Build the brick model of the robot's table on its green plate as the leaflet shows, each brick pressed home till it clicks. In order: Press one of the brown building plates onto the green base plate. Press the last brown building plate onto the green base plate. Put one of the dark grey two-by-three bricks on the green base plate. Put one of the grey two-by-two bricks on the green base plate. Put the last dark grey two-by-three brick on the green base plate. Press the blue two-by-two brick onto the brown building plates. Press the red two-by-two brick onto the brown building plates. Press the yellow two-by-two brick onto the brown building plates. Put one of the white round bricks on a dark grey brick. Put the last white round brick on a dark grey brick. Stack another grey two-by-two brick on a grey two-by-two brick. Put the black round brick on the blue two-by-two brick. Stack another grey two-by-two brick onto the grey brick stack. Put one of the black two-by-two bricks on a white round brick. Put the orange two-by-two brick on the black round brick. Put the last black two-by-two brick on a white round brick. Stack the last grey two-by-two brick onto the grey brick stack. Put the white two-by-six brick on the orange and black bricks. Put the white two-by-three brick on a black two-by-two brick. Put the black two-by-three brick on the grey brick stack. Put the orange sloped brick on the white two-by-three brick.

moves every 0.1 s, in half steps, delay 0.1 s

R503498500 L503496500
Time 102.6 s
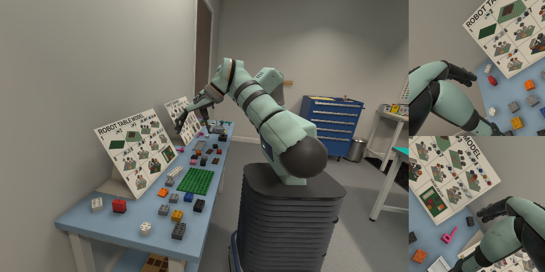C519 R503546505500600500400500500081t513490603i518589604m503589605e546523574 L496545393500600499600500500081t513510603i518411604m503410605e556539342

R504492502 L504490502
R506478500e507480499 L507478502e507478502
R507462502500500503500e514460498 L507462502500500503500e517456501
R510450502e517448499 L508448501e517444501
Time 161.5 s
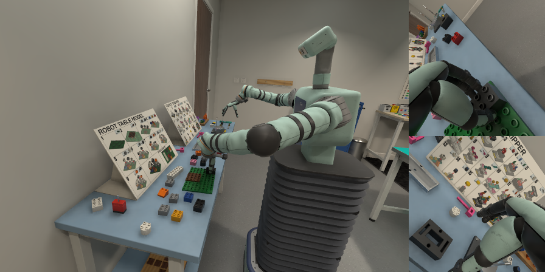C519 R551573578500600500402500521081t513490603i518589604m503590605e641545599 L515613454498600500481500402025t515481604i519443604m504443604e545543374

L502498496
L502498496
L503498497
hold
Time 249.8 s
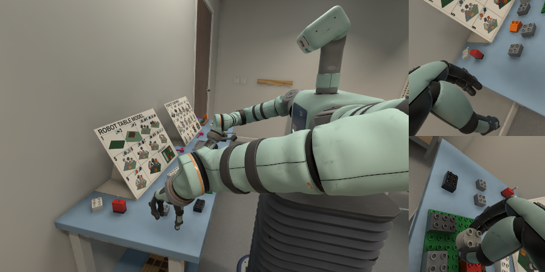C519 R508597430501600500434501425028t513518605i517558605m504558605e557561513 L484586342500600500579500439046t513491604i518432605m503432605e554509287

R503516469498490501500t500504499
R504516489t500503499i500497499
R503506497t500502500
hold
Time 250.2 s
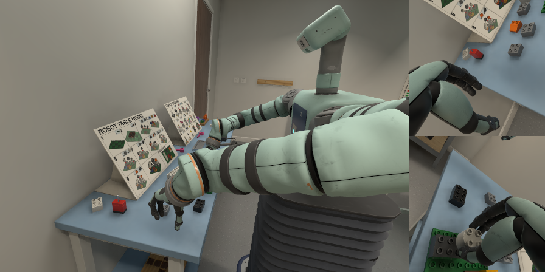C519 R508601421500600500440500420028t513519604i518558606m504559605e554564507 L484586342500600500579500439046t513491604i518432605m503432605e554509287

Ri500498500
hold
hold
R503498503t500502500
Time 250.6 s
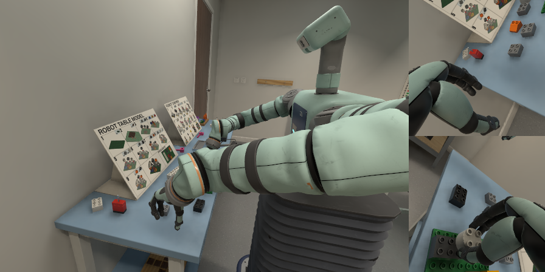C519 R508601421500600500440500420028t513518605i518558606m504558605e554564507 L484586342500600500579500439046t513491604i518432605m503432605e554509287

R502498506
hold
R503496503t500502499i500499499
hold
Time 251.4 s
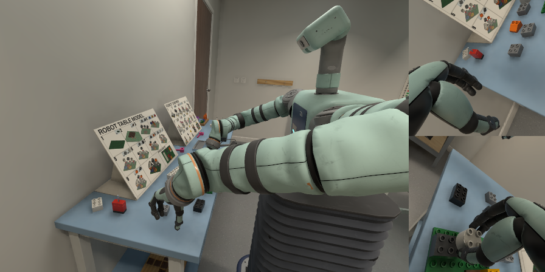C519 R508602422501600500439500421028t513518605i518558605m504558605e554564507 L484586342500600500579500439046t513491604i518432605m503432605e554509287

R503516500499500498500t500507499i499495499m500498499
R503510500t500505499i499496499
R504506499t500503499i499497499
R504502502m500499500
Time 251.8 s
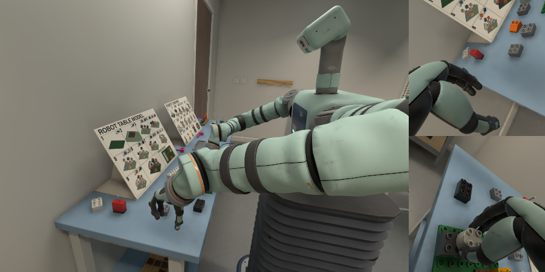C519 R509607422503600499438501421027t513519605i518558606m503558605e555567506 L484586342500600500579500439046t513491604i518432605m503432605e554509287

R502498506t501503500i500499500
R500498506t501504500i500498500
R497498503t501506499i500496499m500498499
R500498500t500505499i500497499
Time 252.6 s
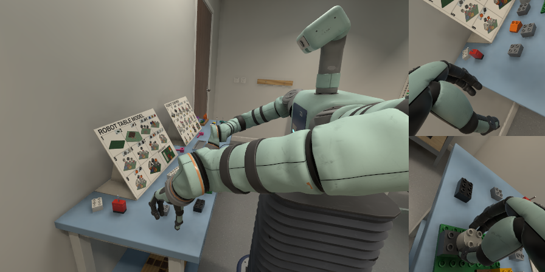C519 R508607422503600499438501421027t513518605i518558606m503558605e555567506 L484586342500600500579500439046t513491604i518432605m503432605e554509287

hold
Rt500502500
Ri500499500
Rt501504499i500498499
Rt501512498i500493498m500496499
Rt502519495i500488497m500494498
Rt503526492i499484495m500491497
Rt503525492
Rt502524492m501491497
R501498502t502522493i499486496m501492497
Rt502520494i500487496
R501500502t502518495i500488497m501493498
R501504502t502517495i499489497
R503508500t501515496i499490497m500494498
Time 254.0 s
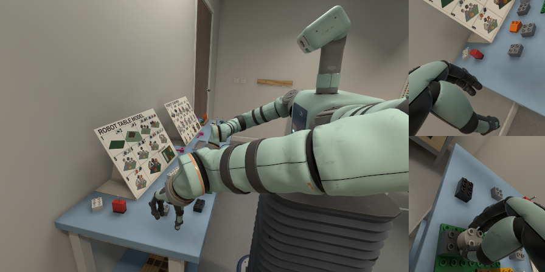C519 R508607422503600499438501421025t513520604i518556605m503558605e555567506 L484586342500600500579500439046t513491604i518432605m503432605e554509287

R503512500i499491497
R501514502
R503512503t502519495i499490497
R503508503t502522494i499489497m501494499
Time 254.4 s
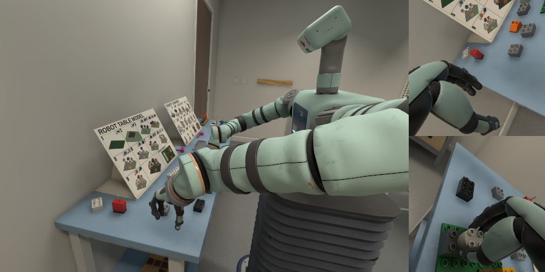C519 R509608422502600499439500421025t513519604i518556605m503557605e556568506 L484586342500600500579500439046t513491604i518432605m503432605e554509287

R501504502t502524492i499487496m501493498
R501498502t503525492i500486496m501492498
hold
hold
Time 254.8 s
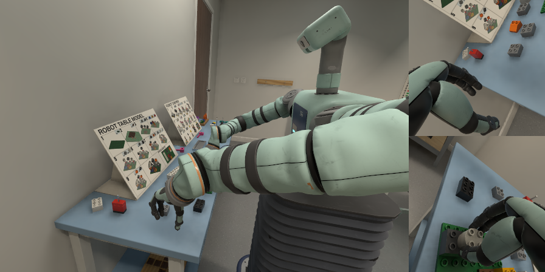C519 R509608422503600499439501421024t513520604i518556605m504557605e556568506 L484586342500600500579500439046t513491604i518432605m503432605e554509287

Rt502523493i499487496m500493498
Rt501521494i499489497m500494498
Rt501515497i499492498m500495499 L503498503
Rt500505499i500497499m500498499 L500500516500498500500
Rt500499500i500501500m501500500 L496502532500494500500
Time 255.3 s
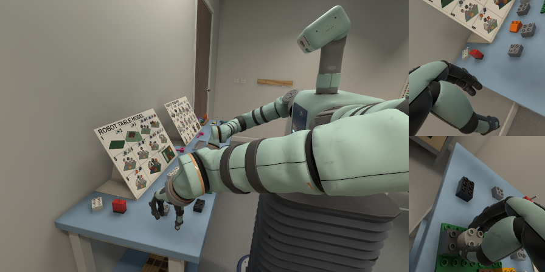C519 R508608422502600499438501421025t513519605i518556605m503557605e556568506 L484586343500600500579500439046t513491604i518432605m503432605e554509287

R503500503t500499500m500501500 L493506550500492500500
R503496503t500499500i500502500m500502500 L491510567500490500500
R503484503t500498500i500502500m500503500e499500498 L490514584498488501500e435516534
R502468506500502500500t500495500i500506500m500506500 L488514594498488501500
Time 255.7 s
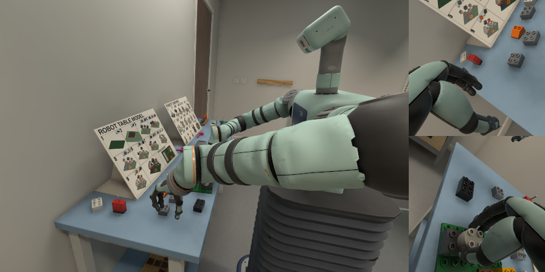C519 R508608422503600499438501421029t513517605i519558605m503559605e556568506 L482588355500600500583500445046t513491604i518432605m503432605e546512291

R507462523500504500500t500492500i500510500m500509500 L486514598500486500500
R510462546500508500500t500494500 L486516598500486500500
R514468572500514500500i499505500 L487514600501486502500
R515476589501518502500i499502500 L489514598501486502500
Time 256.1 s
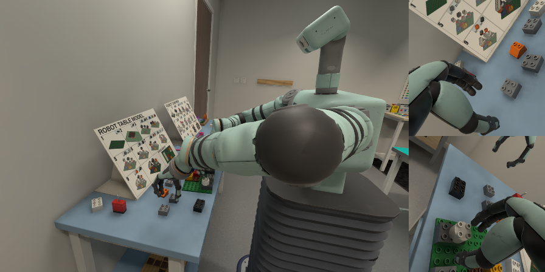C519 R510600429502600499435501424045t513510605i519567605m503568605e557564511 L478593376500600499588499453046t513491604i518432605m503432605e530517302

R517480595501518502500 L488516597500486500500
R516484596500518500500 L486518598500486500500e441528592
R516486596500520500500 L485516597501486502500
R516484596502520499500 L486516595501486502500
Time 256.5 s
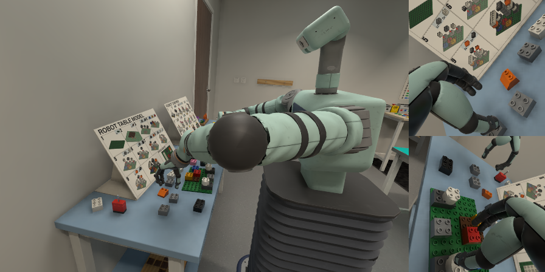C519 R513597450501600498424500434046t513510605i518568605m503569605e568559526 L474597398500600500593500463046t513491604i518432605m503432605e516524319

R517482595502518499500 L486516595500486500500
R517484595502518499500 L486516593500486500500
R516484594500518500500 L489516583501488502500
R516484594501518502500 L491514567501490502500
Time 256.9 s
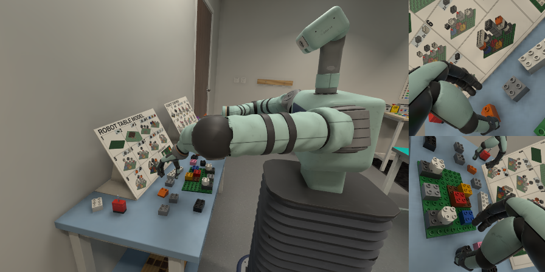C519 R516594471501600499416500446047t513510605i518568605m503569605e583550538 L471601419501600500596499473046t513491604i518432605m503432605e509530341

R516484594503518500500 L495516544500492500500
R516484591502518499500 L498518520
R516484591502520499500 L500510506
R515482592501520502500 L500502497501500502500
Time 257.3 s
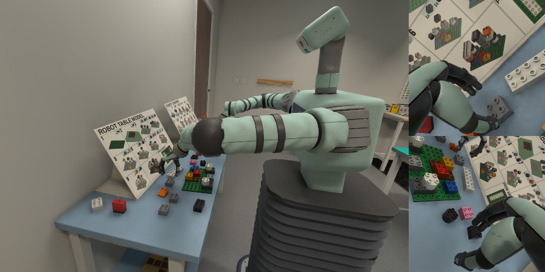C519 R520591493501600499409500459047t513510605i518568605m503569605e599539544 L470605428501600499597499477046t513491604i518432605m503432605e508535353

R515482592501518502500 L502498496
R516484591503518500500
R513486581502516499500
R511488566500514500500
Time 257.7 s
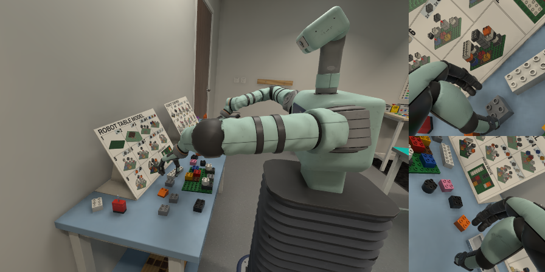C519 R523587513500600500404500472047t513510605i518568605m503569605e611526546 L470605428500600500597500477046t513491604i518432605m503432605e508535353

R509488550501510502500
R507490533503508500500
R504494515
hold
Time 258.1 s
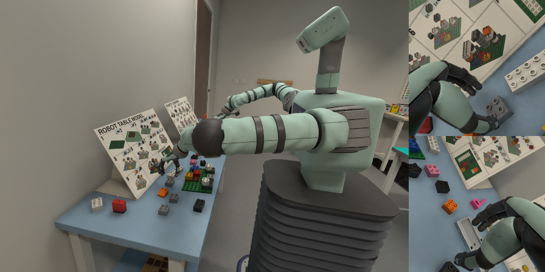C519 R524586523500600500402500479047t513510605i518568605m503569605e615520545 L470605428500600500597500477046t513491604i518432605m503432605e508535353

R502496499
R502496499
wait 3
R502496496
R502496493
hold
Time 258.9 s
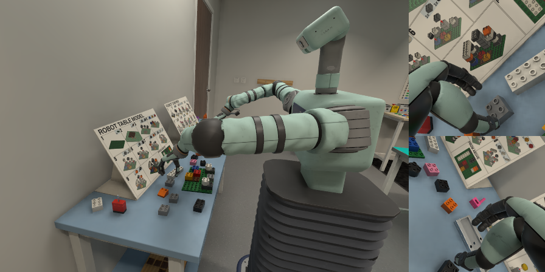C519 R524586524500600500402500479047t513510605i518568605m503569605e615520545 L470605428500600500597500477046t513491604i518432605m503432605e508535353

hold
hold
L502506499
L502518499e501508507
L500526497
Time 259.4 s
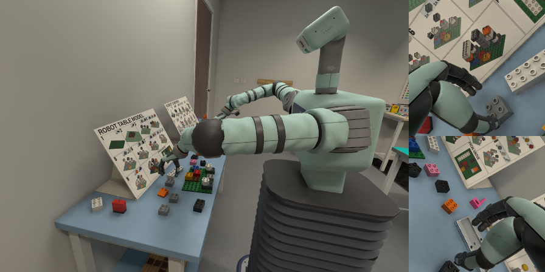C519 R524586523500600500402500479047t513510605i518568605m503569605e615520545 L470606428500600500597500477046t513491604i518432605m503432605e508536353

L500530497
L503528497
L503520497
hold
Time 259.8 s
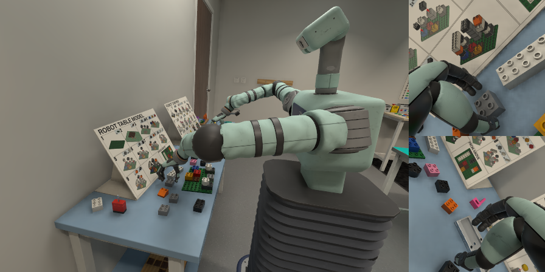C519 R524586523500600500402500479047t513510605i518568605m503569605e615520545 L469613428500600499597500477046t513491604i518432605m503432605e508539354

hold
hold
Lt500494500i500505500m500505500
L500498497
Li500505500m500505500
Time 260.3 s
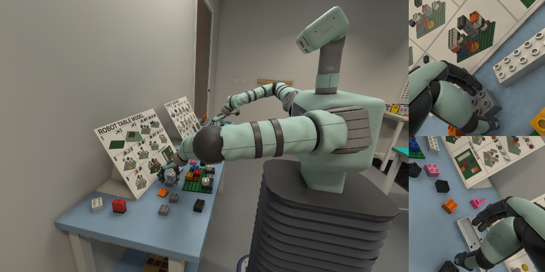C519 R524586523500600500402500479047t513510605i518568605m503569605e615520545 L470614428500600500597500477044t513490604i518433605m503433605e508540355

Lt500496500i500505500m500505500
Lt500496500i500505500m500505500
Lt500496500i500505500m500505500
Lt500496500i500506500m500505500
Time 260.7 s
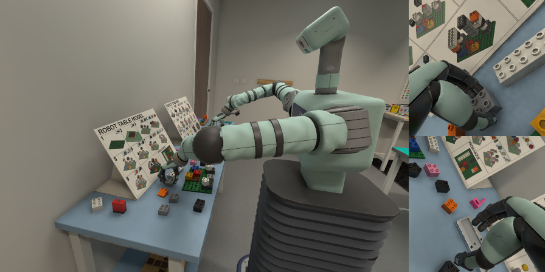C519 R524586523500600500402500479047t513510605i518568605m503569605e615520545 L469614427500600500597500477032t513484604i518440605m503439605e508541355

Lt499500500i500501500m501500500
Lt500489498i500507498m500503499
Lt502477493i499513495m500506497
Lt503470489i499518493m500509496
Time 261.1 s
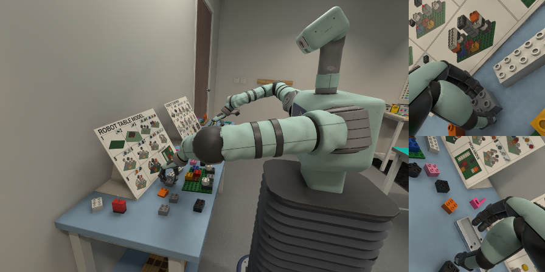C519 R524586523500600500402500479047t513510605i518568605m503569605e615520545 L469614427500600500597500477029t513483605i518442606m504441605e508541355

hold
Lt503471490i500520494m500510497
Lt503472490
L502496499
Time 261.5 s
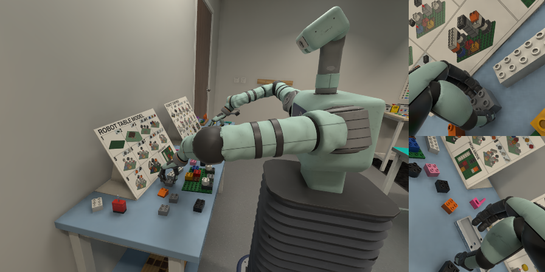C519 R524586523500600500402500479047t513510605i518568605m503569605e615520545 L469614427500600500597500477026t513480604i518442605m503442605e508541355

hold
L503488497
L503474497503502500500
L504466499503508500500
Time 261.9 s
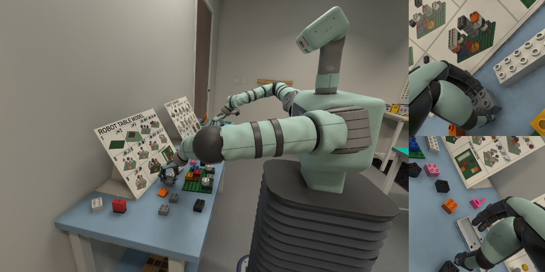C519 R524586523500600500402500479047t513510605i518568605m503569605e615520545 L470613428500600500597500477026t513481604i519443606m503442605e508540354

L504464499500518500500
L509462498500526500500
L517458501500532500500
L524460503500536500500e499468480
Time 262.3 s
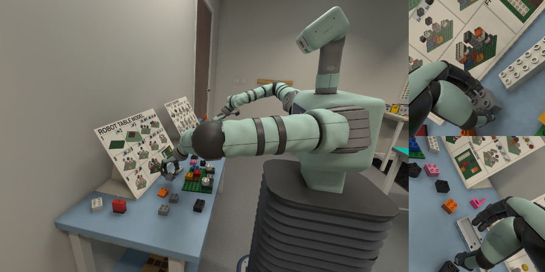C519 R524586523500600500402500479047t513510605i518568605m503569605e615520545 L470606428500600500594500465026t513481604i519443606m503442605e508536350

L529464504500536500500
L536470506500534500500
L541478508500534500500
L542484506500536500500
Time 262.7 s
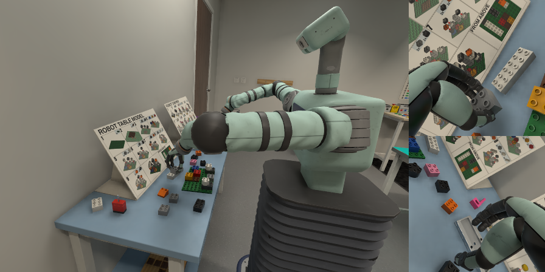C519 R524586523500600500402500479047t513510605i518568605m503569605e615520545 L477599429499600500581501441026t513481604i519443606m503442605e508529346

L543488508502536499500
L545492509502534499500
L546496508500534500500
L546498508500536500500
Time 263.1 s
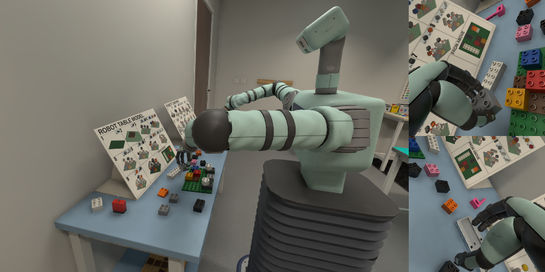C519 R524586523500600500402500479047t513510605i518568605m503569605e615520545 L486597432499600501562501422026t513481604i519443606m503442605e508528343

L546498508500536500500
L546498508500536500500
L545496507500534500500
L546496508500534500500t504471490i498520493
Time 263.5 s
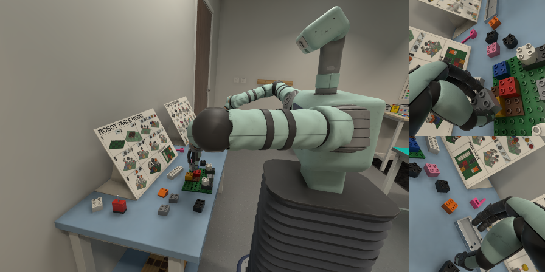C519 R524586523500600500402500479047t513510605i518568605m503569605e615520545 L496597434499600500538501408026t513481604i519443606m503442605e508527342

L546498508500536497500
L546500508500536497500e499488517
L545500509500534500500
L542500509500532500500
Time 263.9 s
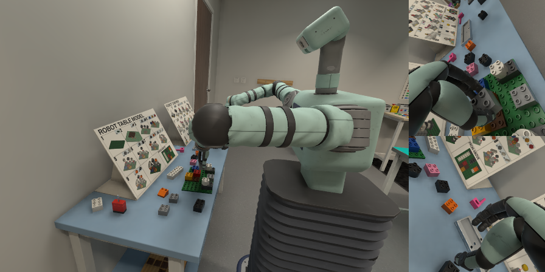C519 R524586523500600500402500479047t513510605i518568605m503569605e615520545 L506597436500600500512501401026t514481604i518443605m503442605e508525344

L536504506500528500500
L528508502500522500500
L517516501500514500500
L507514499
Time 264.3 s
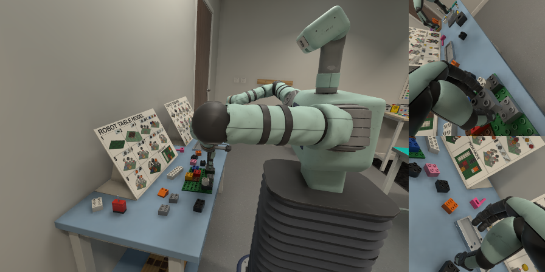C519 R524586523500600500402500479047t513510605i518568605m503569605e615520545 L514598438499600500491500400026t514481604i518443605m503442605e508525347

L503506497
hold
hold
hold
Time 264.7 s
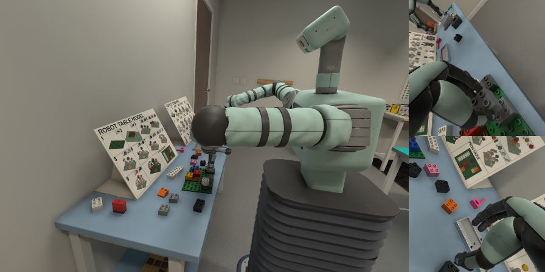C519 R524586523500600500402500479047t513510605i518568605m503569605e615520545 L514601438499600500488500401026t514481604i518443605m503442605e508527348

L503510497500504497500
L503524497499508496500
L503524497
L503518497
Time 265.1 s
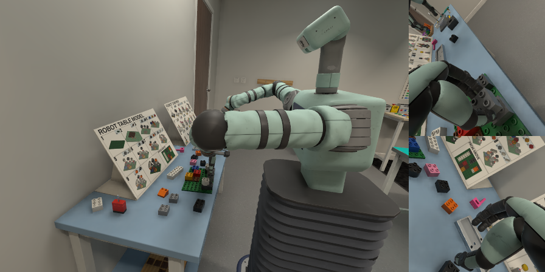C519 R524586523500600500402500479047t513510605i518568605m503569605e615520545 L515604438501600500485500401026t514481604i518443605m503442605e508530348

L505512496
L503506495
L503502500
L503500503
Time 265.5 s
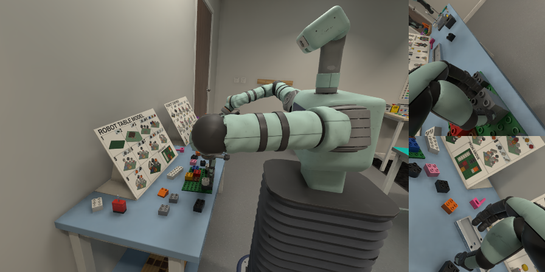C519 R524586523500600500402500479047t513510605i518568605m503569605e615520545 L515607438501600500485500401026t514481604i518443605m503443605e508532349

R500498497 L498500501
L497500500
L499500496t502471489i499519493m501509497
L502500493
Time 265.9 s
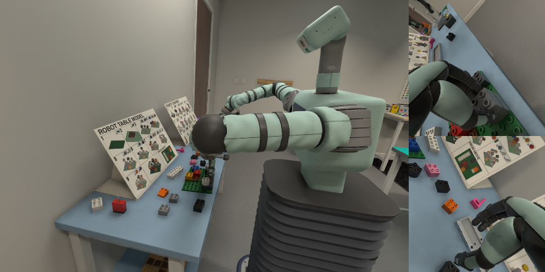C519 R524586523500600500402500479047t513510605i518568605m503569605e615520545 L514607438501600500485500401026t514481605i518443605m503443605e508532349

L502504496
L503510497
L503514497
L502516499
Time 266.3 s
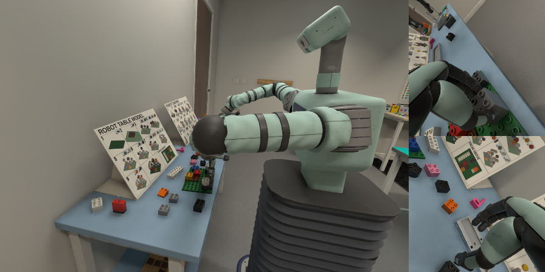C519 R524586523500600500402500479047t513510605i518568605m503569605e615520545 L515608438501600500485500401025t514481604i517443605m503443605e508533349

hold
hold
L502504496
L502498496
L503498497
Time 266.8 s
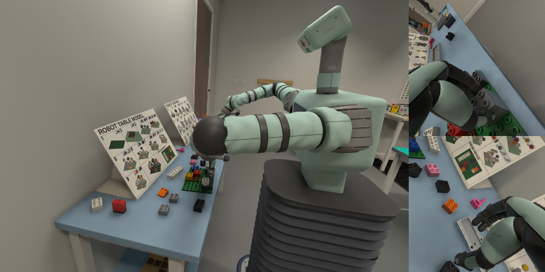C519 R524586523500600500402500479047t513510605i518568605m503569605e615520545 L515608438501600500485500401025t514481604i517443605m503443605e508533349

L503498497
hold
hold
R497502484500496500500 Lt501478493i500515495m500507497
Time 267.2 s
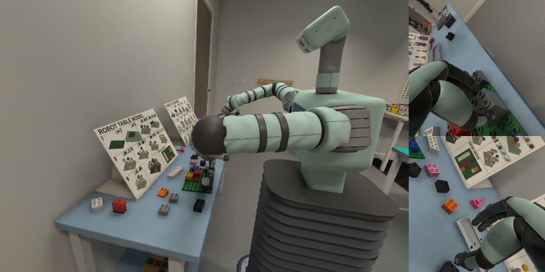C519 R524586523500600500402500479047t513510605i518568605m503569605e615520545 L515608438501600500485500401026t514481604i517443605m503443605e508533349

R491506468500492500500 Lt500492499i500505499m500502500
R486510452500488500500 Lt500501500i500499500m500499500
R480516439500482500500 L500494497t500501500i500499500m500499500
R474522425500478500500 L500482497t500501500i500498500m500498500
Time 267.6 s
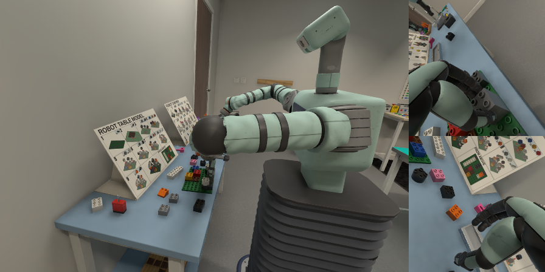C519 R522588517500600500404500473047t513510605i518568605m503569605e612525546 L515608438501600500485500401028t513483604i517442605m503442605e508533349

R470526415500476500500 L500468494t500502500i500498500m500498500
R468526409500476500500 L495460473500492500500t500505500i500495500m500495500
R469526408498476501500 L486462446500484500500t500508500i500491500m500491500e506460451
R469526408498474501500 L477468420500476500500t500506500
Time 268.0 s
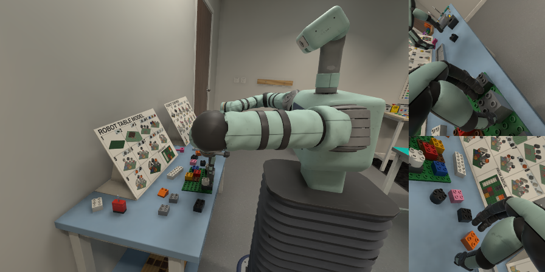C519 R515594500501600500410501457047t513510605i518568605m503569605e600540544 L514603436501600500487500401034t513485604i517439605m503439605e508529346

R471526412501476502500 L471474404500470500500t500503500
R474522423501480502500 L470480400500468500500
R480520436500482500500 L470484400499468498500
R488520458498488501500 L470484400499468498500t500499500
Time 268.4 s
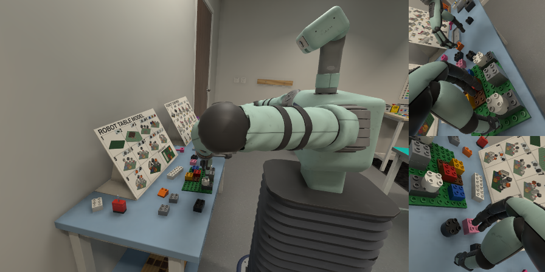C519 R508601481500600500419501441047t513510605i518568605m503569605e586551538 L507597417500600501509501400047t513491604i517432605m503432605e513522327

R495518478498494501500 L470484400498468501500
R501510492500496500500 L470484400498468501500
L469482401499468498500
L467484399499468498500
